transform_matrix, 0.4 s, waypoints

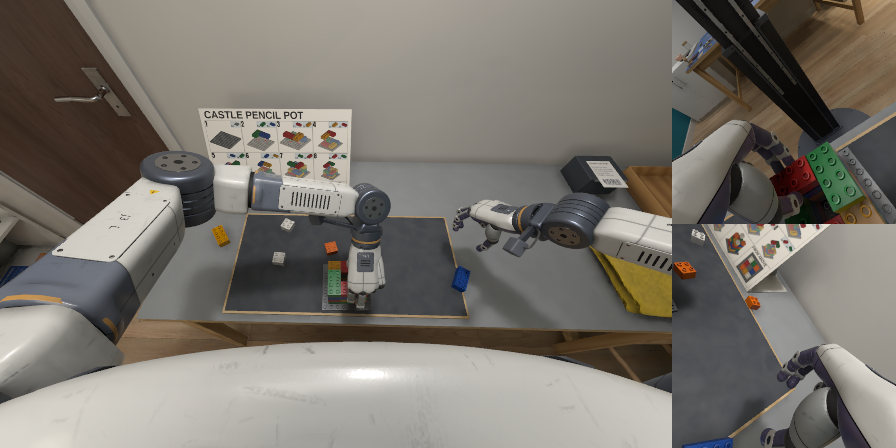R 425 -336 142, 0 0 -100, 87 49 0, 55, tips 14 12 125, 24 81 126, 6 82 125, -10 40 66, -22 39 59. L 315 -49 97, -1 1 -100, 100 -3 -1, 26, tips 15 -25 124, 24 -66 125, 6 -66 125, -10 -42 56, -22 -42 51. Base. Head -1 58. Camera 118 -1 697, 53 -1 -85, -2 -100 0
right matrix: -0.493 0.870 -0.003 0.425 0.870 0.493 -0.002 -0.336 -0.001 -0.004 -1.000 0.142; gripper: 0.055; thumb: 0.014 0.012 0.125; index: 0.024 0.081 0.126; middle: 0.006 0.082 0.125; ring: -0.010 0.040 0.066; little: -0.022 0.039 0.059
left matrix: 0.028 1.000 -0.007 0.315 1.000 -0.027 0.015 -0.049 0.014 -0.007 -1.000 0.097; gripper: 0.026; thumb: 0.015 -0.025 0.124; index: 0.024 -0.066 0.125; middle: 0.006 -0.066 0.125; ring: -0.010 -0.042 0.056; little: -0.022 -0.042 0.051
base: 0.000 0.000 0.000
head: -0.020 1.010

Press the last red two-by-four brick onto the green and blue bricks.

right matrix: -0.493 0.870 -0.003 0.425 0.870 0.493 -0.002 -0.337 0.000 -0.004 -1.000 0.142; thumb: 0.014 0.011 0.125; index: 0.024 0.082 0.126; middle: 0.006 0.081 0.125
left matrix: 0.027 1.000 -0.006 0.316 1.000 -0.027 0.014 -0.049 0.014 -0.007 -1.000 0.085; gripper: 0.010; thumb: 0.019 -0.066 0.107; index: 0.021 -0.045 0.118; middle: 0.005 -0.047 0.117; ring: -0.011 -0.043 0.056
